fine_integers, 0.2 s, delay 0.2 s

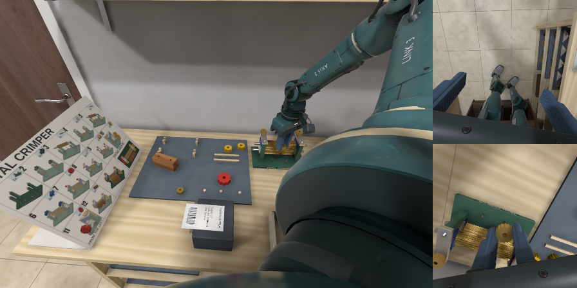R 320 -579 139, 0 -1 -100, 21 98 -1, 22. L 360 329 299, 0 0 -100, 49 -87 0, 110. Base. Head -42 41. Camera 92 -57 594, 56 -51 -66, -67 -74 0
31998,-57850,13868,3302,31185,-218,2239,35959,32888,29872,30392,7926,56,11000,0,0,0,-7331,7152

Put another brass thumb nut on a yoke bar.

30615,-63826,15953,11216,29327,-94,0,35980,32901,29844,30389,7926,49,11000,4,9,1,-7331,7152
